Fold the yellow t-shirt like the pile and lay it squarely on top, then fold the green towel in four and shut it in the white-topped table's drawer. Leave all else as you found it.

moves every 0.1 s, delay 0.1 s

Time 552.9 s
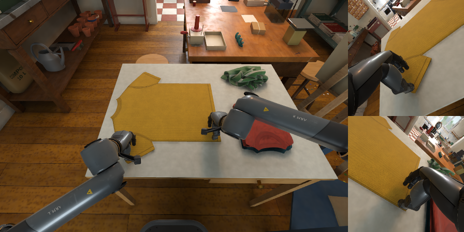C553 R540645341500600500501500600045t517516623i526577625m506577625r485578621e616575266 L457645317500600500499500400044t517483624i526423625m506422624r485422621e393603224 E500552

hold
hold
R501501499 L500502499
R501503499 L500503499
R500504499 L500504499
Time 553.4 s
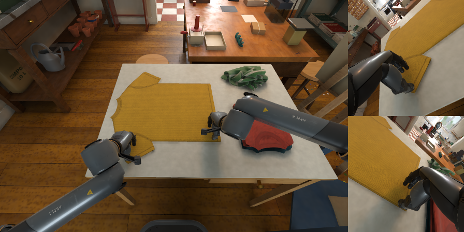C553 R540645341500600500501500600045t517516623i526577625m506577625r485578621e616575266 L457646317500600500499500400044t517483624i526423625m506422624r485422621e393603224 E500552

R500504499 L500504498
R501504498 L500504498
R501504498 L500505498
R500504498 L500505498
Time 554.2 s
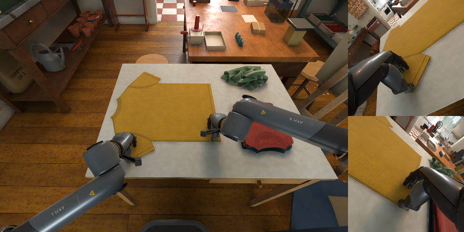C553 R540648341500600500501500600045t517516623i526577625m506577625r485578621e615576266 L457648317500600500499500400044t517483624i526423625m506422624r485422621e393604224 E500552

R500504498 L500505498
R500504498 L500505498
Rm500501500 L500505499
R500504498
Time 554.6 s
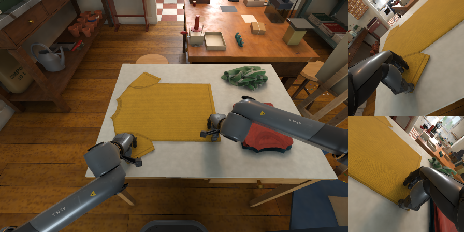C553 R540649342500600501501499600044t517516623i526577625m506577624r485578621e615577266 L457649318500600501499501400044t517484624i526423625m506422624r485422621e394604224 E500552

Ri500501500 L500505498
hold
Rm500501501 Lt500500499
hold
R500504498t500505500i500496500m500496500r500495500 Lt500495500i500505500m500505500r500505500
Rm500495500
Ri500496500r500495500 Lr500505500
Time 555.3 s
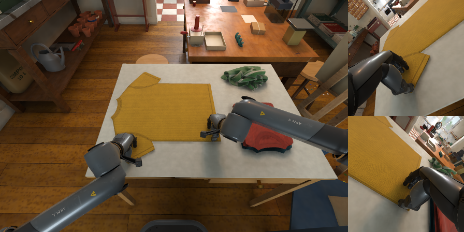C553 R540649342500600501501499600042t517518624i526576624m506576624r485576621e615577266 L457649318500600501499501400042t517483623i526424625m506424624r485424621e394604224 E500552

Rt500504500i500496500m500496500r500495500 Lt500496500i500505500m500505500r500505500
Rt500504500i500496500m500496500r500494500 Lt500495500i500505500r500505500
R501505498t500504500i500496500m500496500r500495500 L499504499i500505500m500505500r500505500
Rt500504500i500496500m500496500r500494500 Lt501495500i500505500m500505500r500505500
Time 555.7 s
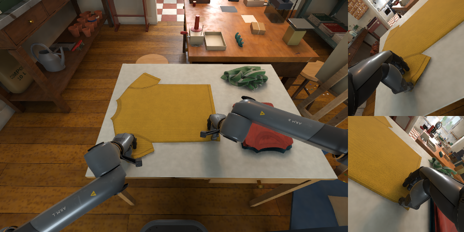C553 R540649342500600501501499600033t517522624i526572624m506571624r485569621e615577266 L457649318500600501499501400033t516479624i526430625m506430624r485431621e394604224 E500552

Rt500504500i500496500m500496500r500494500 Lt501495500i500505500r500505500
Rt500505500i500496500m500496500r501494500 Lt500495500i500505500m500505500r500505500
R501504498t500505500i500496500m500496500r501494500 L500505498t500494500i499505500m500505500r500505500
Rt500505500i500496501m500496501r501494500 Lt500494500i499506500m500505500r500505500
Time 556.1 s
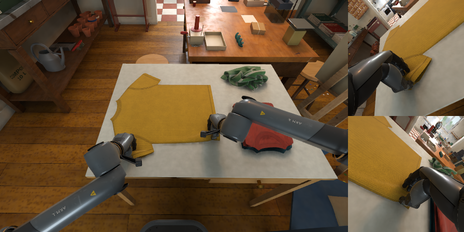C553 R540649342500600500501500600024t517526624i525567624m506566624r486561621e615577266 L457649318500600501499501400023t516475624i525435625m506436624r486437621e394604224 E500552

Rt500505500i500496501m500496501r501494500 Lt501494500i499506500m500505500r500505500
Rt500505500i500495500m500496500r501494500 Lt501494500i499506500m500505500r500506500
Rt500505500i499493500m500494500r501494500 Lt501493500i499506500m500505500r500506500
Rt500506500i499493500m500495500r501494499 Lt500493500i499507500m500505500r501506500
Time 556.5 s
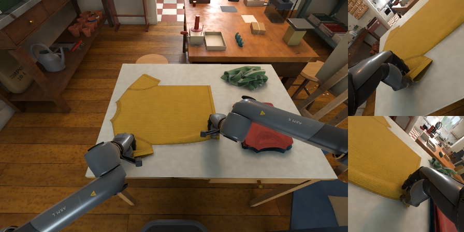C553 R540649342500600501501499600013t517532624i525562625m506561625r487554622e615577266 L457649318500600501499501400011t517469624i524442625m506441625r487444621e394604224 E500552

R501505497t500506500i499493500m500495500r501494499 L499504498t500493499i499507499m500505500r501506500
Rt500506500i499492499m500494500 Lt500493499i499508499m500505500r501506500
R501505497499500500500t500506500i499492499m500494500 Lt500493500i499507499m500505500
Rt500507500i499493499m500494500 L500505499m500505500
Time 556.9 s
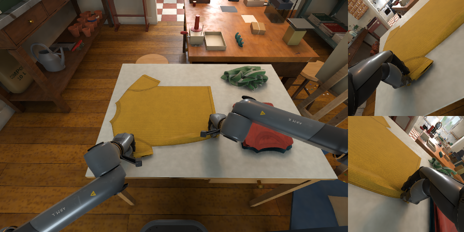C553 R540649342500600501501499600002t517536625i524555625m506554625r487548621e615577266 L457649318500600501499501400000t516463624i524448625m506447625r487451621e394604224 E500552

Rt500508499i499493498m500494499 Lt500498499m500506499
Rt500506498i500496499m500498499 L499505498t501489497i499507498m500503499
Rt502518494i499489496m500494497 Lt503477491i499514494m500506496
R501505497t503529488i499482493m500491495 Lt505467485i498519491m500509495
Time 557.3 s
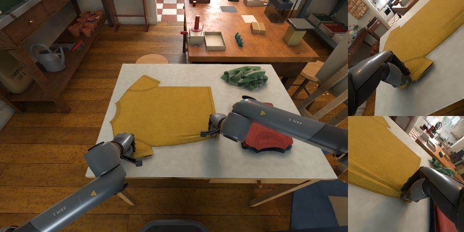C553 R540649342500600501501499600000t516537625i524554626m506553625r487548621e615577266 L457649318500600501499501400000t516463625i524450625m506449625r487452621e394604224 E500552

Rt505537482i498478490m500488494 Lt505464483i498520490m500510494
Rt505537483 Lm500510495
Lt506466484
hold
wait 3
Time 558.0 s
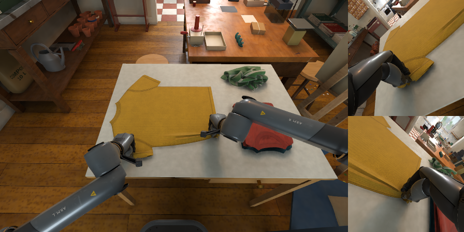C553 R540649342500600501501499600000t515539625i524553626m506553625r487548621e615577266 L457649318500600501499501400000t516461624i524449625m506448625r487452621e394604224 E500552

hold
L499505499
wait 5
R501505498
L499504499
hold
hold
hold
L499503499
R501504498 L499502499
L499499500
R501503498 L500497501
R501501498 L500493502
R501500498 L500490503
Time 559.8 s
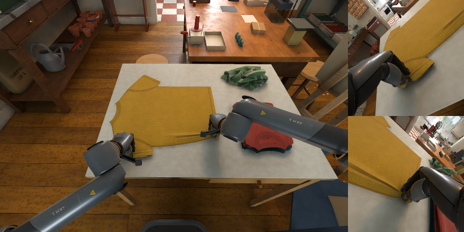C553 R540648341500600500501500600000t515539625i524553626m506553625r487548621e615576266 L457648318500600500499500400000t516461624i524449625m506448625r487452621e394604225 E500552

R501498499 L500488505500500501500
R501496499 L500486507
R501495499 L500483510
R501495500 L501483511
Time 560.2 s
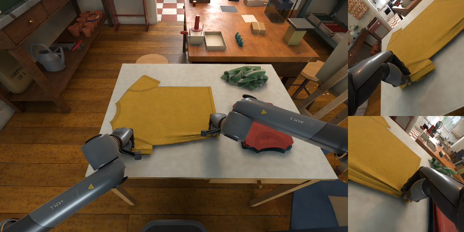C553 R540647341500600500501500600000t515539625i524552625m506553626r487548621e615575266 L457642321500600500499500400000t516461624i524449625m506448625r487452621e393604229 E500552

R500495501 L501482514
R500495502 L500482516
R501495503 L500482519
R501495503 L501484521
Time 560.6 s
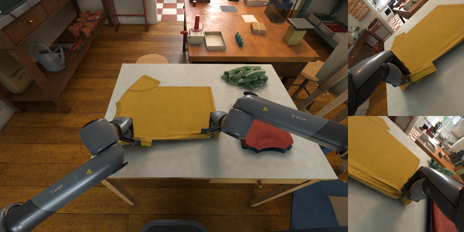C553 R540645342500600500501500600000t515539624i524552625m506553626r487548621e615575266 L457635327499600500499500400000t516461624i524449625m506448625r487452621e394605235 E500552

R501495504 L501486521
R501496504 L500489521e507497534
R500496505 L500491522
R500497505 L500492523
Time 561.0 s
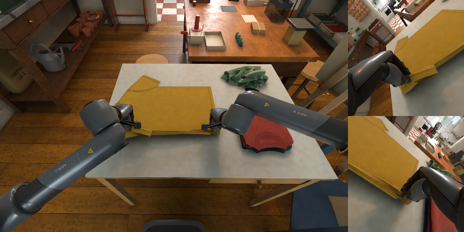C553 R540643344500600500501500600000t515539624i524552625m506553626r487548621e615574267 L457628336499600500499500400000t516461624i524449625m506448625r487452621e396604245 E500552

R501498505 L500494524
R501499506 L501497524
R501500506 L501501523500500500500
R500501506 L500505523
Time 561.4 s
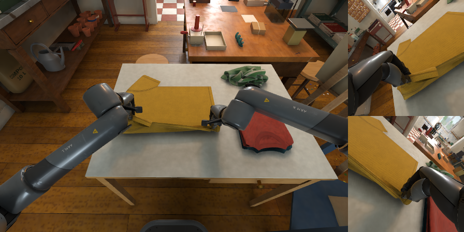C553 R540641347500600500501500600000t515539624i524552625m506553626r487548621e614574269 L458625349499600500499500400000t516461624i524449625m506448625r487452621e399603256 E500552

R500502506 L500509523
R500502506 L500512523
R501502506 L500514522
R501502506 L500514521
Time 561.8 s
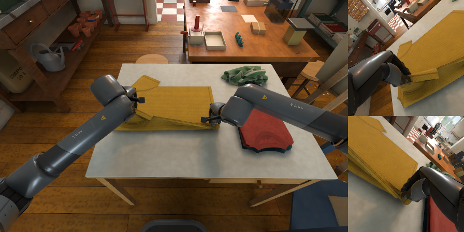C553 R540642351500600500501500600000t515539624i524552625m506553626r487548621e613574271 L458629359500600499499499400000t516461624i524449625m506448625r487452621e403603262 E500552

R501503505 L500515519
R501503505 L500517518
R500503504 L500519516
R500503504 L500518513
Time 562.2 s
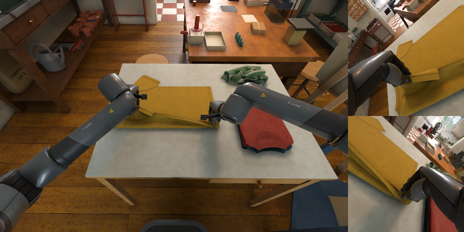C553 R540643354500600500501500600000t515539624i524552625m506553626r487548621e612575272 L458636368499600499499499400000t516461624i524449625m506448625r487452621e407603267 E500552

R501503503 L500516510
R501503501 L500513508
R500503500 L500511506
R500502500 L500508504
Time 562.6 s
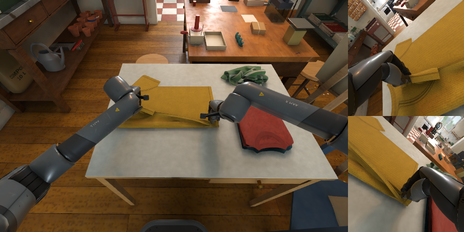C553 R540644355500600500501500600000t515539624i524552625m506553626r487548621e611576272 L458642373500600500499500400000t516461624i524449625m506448625r487452621e409604269 E500552

R501501500 L500506502
R501501499 L500505501
R500501499
hold
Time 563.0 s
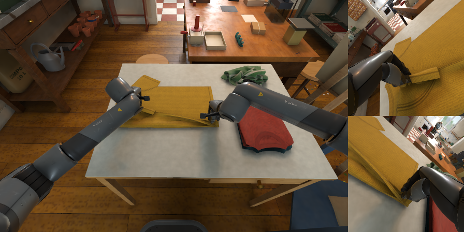C553 R541644356500600500501500600000t515539624i524552625m506553626r487548621e611576273 L458645375499600500499500400000t516461624i524449625m506448625r487452621e410604269 E500552

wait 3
Rt506529486i499483492m500492495r500502501 Lt505472487i499516493m500507496r500498500
Rt503509495i500499498m500504498r499508501 L500500499t503491495i500500498m500495498r499489501
R501501499t502487499i501514500m500517500r498518501 Lt501512500i502483500m500486500r498480501
Rt502481500i502519500m500514500r498521501 Lt501519500i502479500m500483500r498479500
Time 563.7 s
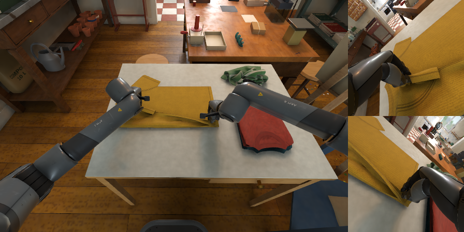C553 R540644356500600500501500600002t515539623i524556625m506559624r487556621e611576273 L458645375499600500499500400000t516461623i524445625m506443624r486442622e410604269 E500552

Rt502478500i502519499m500514500r499514500 Lt501522500i502478499m500486500
Rt500488500i501511499r499509499 Lt500512500i501490500m500490500r499493499
Rt500497500i500503500 Lt500503500i500498500m500495500
hold
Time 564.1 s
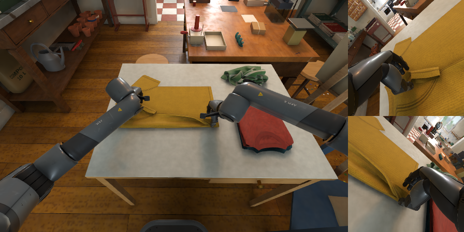C553 R541644356500600500501500600037t517519623i526574624m506572624r485572621e611576273 L458645375499600500499500400037t517481623i526426625m506428624r485428621e410604269 E500552

Ri500499500
hold
R500500499 L500501499
R500500500 L500501500
R500500502 L500501502
R500501503 L500500503
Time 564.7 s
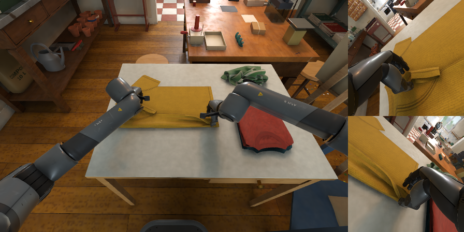C553 R540644356500600500501500600036t517520624i526573624m506573624r485573621e610576273 L458645375499600500499500400035t517479624i526427625m506427624r485428621e411604270 E500552

R501501503 L501500503
R501501503 L501500503
R500501504 L500501503
R500501504 L500501504
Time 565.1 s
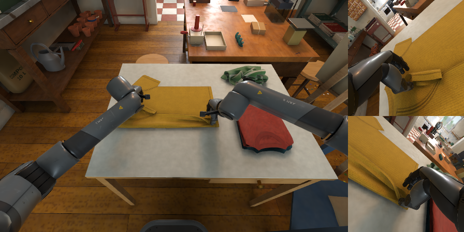C553 R540645358500600500501500600036t517520624i526573624m506573624r485573621e610576274 L458645377499600500499500400035t517479624i526427625m506427624r485427621e411603271 E500552

R501501504 L500501504
R501500503 L500500503
R500500502 L500500502
R500500502 L500500501
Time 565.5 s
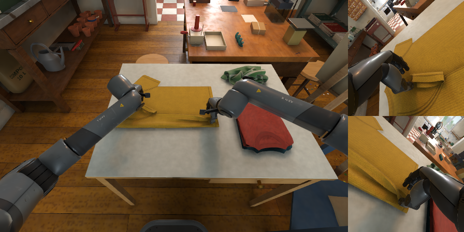C553 R540645360500600500501500600036t517520624i526573624m506573624r485573621e609576275 L458645379499600500499500400035t517479624i526427625m506427624r485427621e412603273 E500552

R500501501 L500500500
L500501500
hold
hold
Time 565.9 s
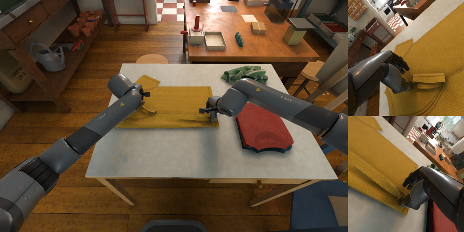C553 R540645361500600500501500600036t517520624i526573624m506573624r485573621e608577275 L458645380499600500499500400035t517479624i526427625m506427624r485427621e413602273 E500552

L500500498
hold
L500500498
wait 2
R501501500 L501500500
R501501502 L501500502
R501502506 L502501505
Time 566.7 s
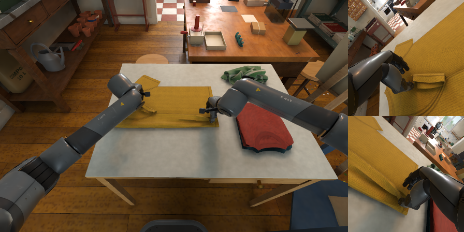C553 R541645362500600500501500600036t517520624i526573624m506573624r485573621e608577276 L458645381499600500499500400035t517479624i526427625m506427624r485427621e413602274 E500552

R502503509 L503502509
R502503512 L503502513e515489521
R502502514 L503502515
R502502516 L502501516500500499500
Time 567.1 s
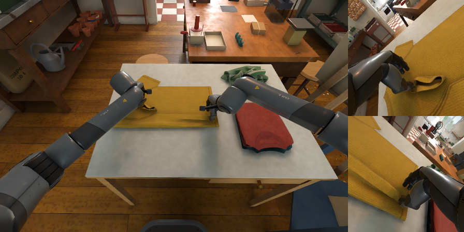C553 R541646367500600499501501600036t517520624i526573624m506573624r485573621e606577278 L459646386499600500499500400035t517479624i526427625m506427624r485427621e416600278 E500552

R502501517 L503500516
R501500516 L502500517
R501499515 L503500516
R501500513 L502499513
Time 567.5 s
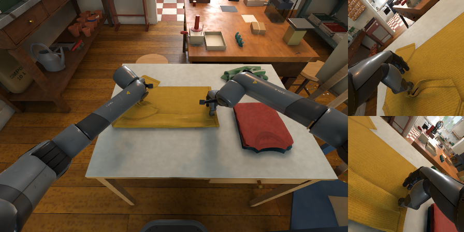C553 R542646373500600499501501600036t517520624i526573624m506573624r485573621e603578281 L460646393500600499499499400035t517479624i526427625m506427624r485427621e420598283 E500552

R501498511501499500500 L501498510
R500494508 L500495508
R501489507 L500490507
R501484506 L500485505
